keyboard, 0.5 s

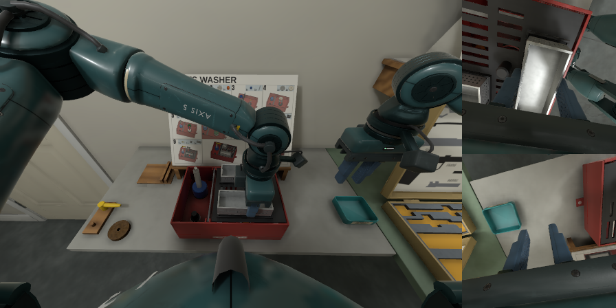R 270 277 228, 1 100 1, -100 1 1, 29. L 48 346 208, -5 100 1, -1 1 -100, 49. Base. Head 0 42. Camera 478, 0 67 74, 100 0 0

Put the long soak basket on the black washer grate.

L> f12 x10
